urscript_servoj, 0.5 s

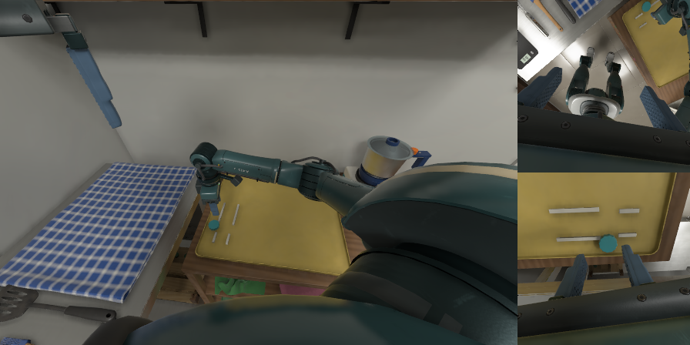R joints 53 27 -59 80 -124 95 -16, 513 -161 911, -1 0 -100, -85 52 1, 50. L joints 141 19 -100 92 138 -96 71, 351 33 1336, 0 0 -100, 0 -100 0, 110. Torso joints 492. Base. Head -35 42. Camera 98 -48 1427, 61 -43 -67, -57 -82 0
servoj([0.9273, 0.4668, -1.0325, 1.3982, -2.1608, 1.6584, -0.2745]) # right
rq_move(140) # right
servoj([2.4584, 0.3255, -1.7539, 1.6010, 2.4077, -1.6775, 1.2433]) # left
rq_move(0) # left
set_torso([0.492])
set_base([0.000, 0.000, 0.0000])
set_head([-0.6095, 0.7328])

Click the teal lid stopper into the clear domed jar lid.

servoj([0.8851, 0.3652, -1.0874, 1.2147, -2.2227, 1.5096, -0.2995]) # right
servoj([2.4579, 0.3265, -1.7539, 1.6016, 2.4078, -1.6770, 1.2430]) # left
set_base([0.000, 0.000, -0.0001])
